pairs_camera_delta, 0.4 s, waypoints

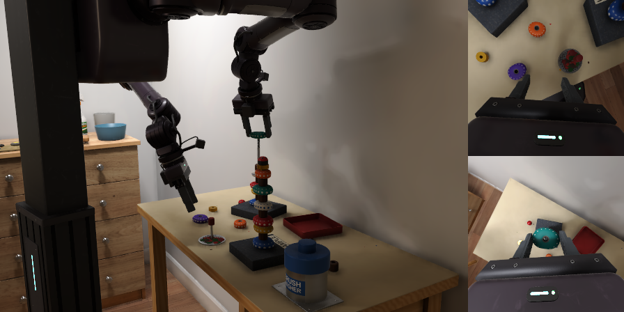R 74 -70 1358, 20 83 52, 89 7 -45, 54. L -117 130 1247, 38 91 18, -1 19 -98, 64. Base. Camera 1214, -2 -98 -20

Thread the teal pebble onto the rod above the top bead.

R: position x=+0 y=+6 z=+1 grip=-10 | L: position x=+0 y=+0 z=+0 | base forward=+0 left=+0 turn_left=+0.0
